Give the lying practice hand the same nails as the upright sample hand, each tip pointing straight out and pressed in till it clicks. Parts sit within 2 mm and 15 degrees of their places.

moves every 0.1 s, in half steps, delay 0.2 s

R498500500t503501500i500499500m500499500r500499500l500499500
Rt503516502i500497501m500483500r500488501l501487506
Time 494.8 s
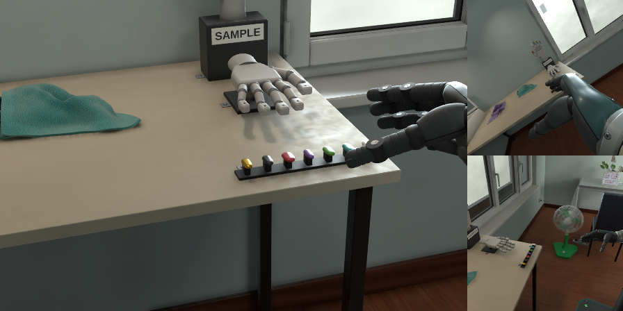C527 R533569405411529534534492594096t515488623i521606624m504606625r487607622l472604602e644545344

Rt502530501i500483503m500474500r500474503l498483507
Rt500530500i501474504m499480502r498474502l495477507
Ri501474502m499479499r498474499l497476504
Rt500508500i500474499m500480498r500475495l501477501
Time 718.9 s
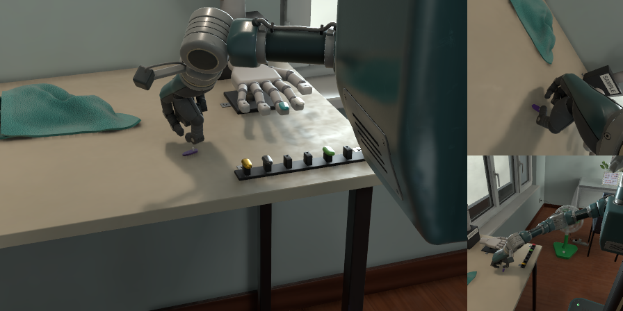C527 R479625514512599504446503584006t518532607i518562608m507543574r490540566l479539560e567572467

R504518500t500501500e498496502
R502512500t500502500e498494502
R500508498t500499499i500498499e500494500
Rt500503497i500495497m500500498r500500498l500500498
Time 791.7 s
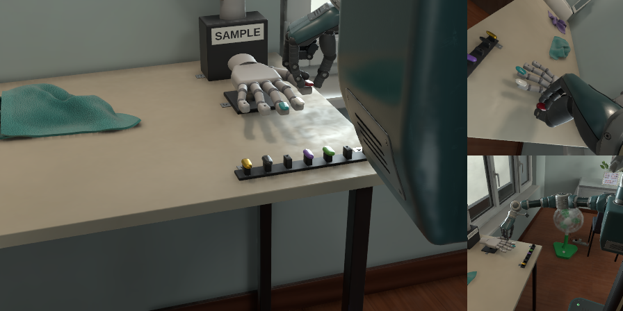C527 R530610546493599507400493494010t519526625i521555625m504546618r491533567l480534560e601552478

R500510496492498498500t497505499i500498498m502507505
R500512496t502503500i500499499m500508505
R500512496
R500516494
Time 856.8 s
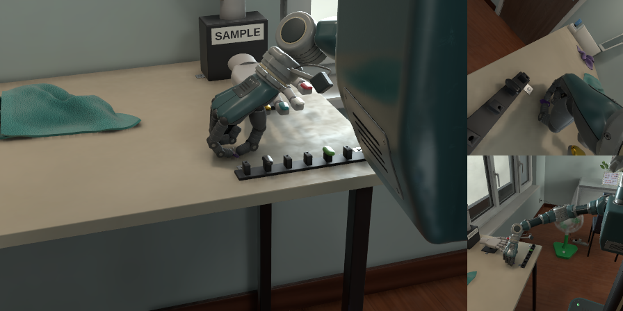C527 R498630510482598505410485460000t517536607i518557609m506543574r490540566l479539560e590570473

R498500492495500512500l501500497
R496502492496500506500i500497500m500500497r500500497l501500497
Ri500498500m500500497r500500497
Rm500500497r500500497l500500498
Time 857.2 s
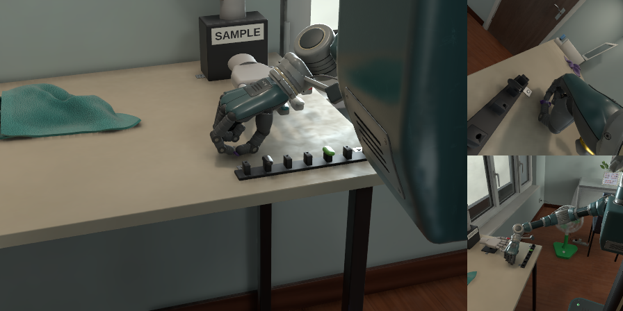C527 R497629510466594499413468461000t517536606i519556606m506543571r490540563l479539557e592576470

Rm500500497r500500497l500500498
hold
Ri500499500m500500497r500501498l500501498
hold
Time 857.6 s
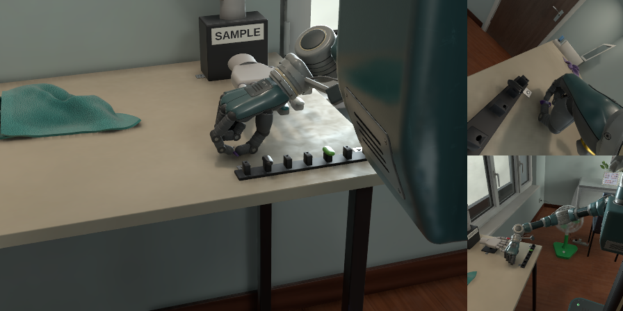C527 R497629509465594498414467461000t517535606i519555607m506544567r490540560l479539554e592576470

hold
Rt502507497i501496499m500501500r499501499l500501499
R498502494t502510495i501494497m500501499
Rr499501499l500501499
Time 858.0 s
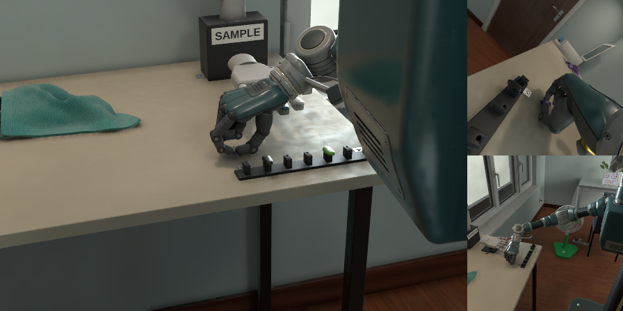C527 R497629509465594498414467461000t517535606i519556607m506544565r490541558l479540553e592576470

Rt502508496i501494498r500501499l500501499
R500500498m500501499
Rr500501499
Rt502508495i501493497
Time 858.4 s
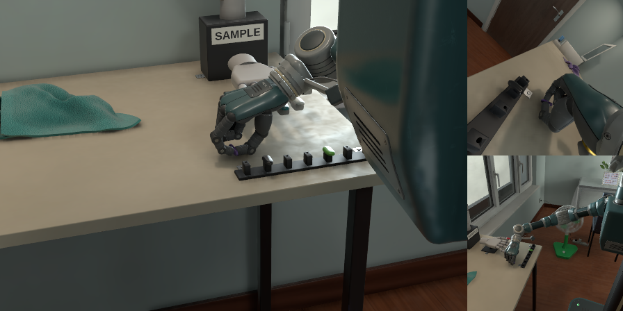C527 R497629509465594498414467461000t518539605i519553606m506545564r490542557l478542551e592576470

hold
hold
R504498498500504500500t501504498i501497499
R508498500500506500500t499500500i501500500
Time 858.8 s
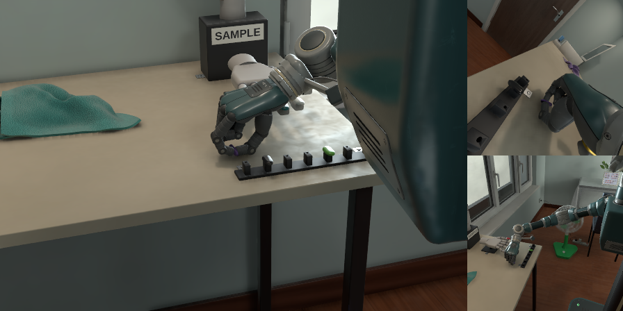C527 R497629509465594498414467461000t518539605i519553607m506545563r490543556l478542551e592576470

R510498499500508500500t500499500i500501500
R508498500500508500500t500498500i499502500
R508498500500508500500t500498500i499502500
R508498502500508500500
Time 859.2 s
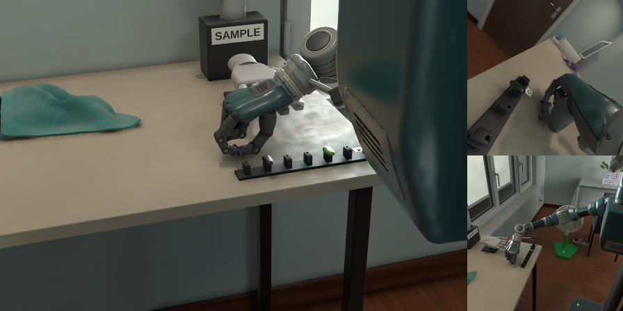C527 R499629509465594499412467466000t518538606i520555607m506545563r490543556l478542551e596577469

R508498502500506500500
R508498502502506500500i500502500m500499505r500498504l500499503
R510498499502508500500m500499506l500498504e518496501
R508500498500508500500t500499500m500500506r500499503l501497504e516496501
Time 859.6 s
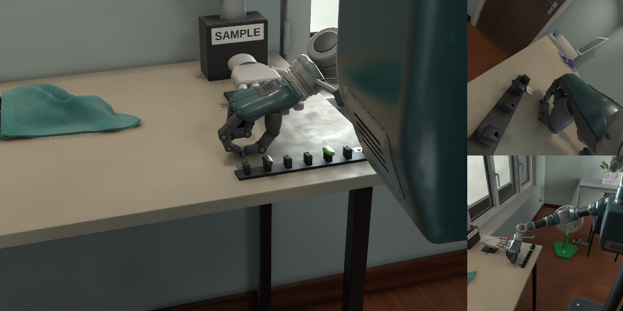C527 R501629510465594501410467470000t517536606i519556607m506545563r490543556l478542551e599577469

R506500500i499501500m500500502r500500502l501498503
Rm500500502r500500502l501499503
Rm500500502
Rt500499501r500500502
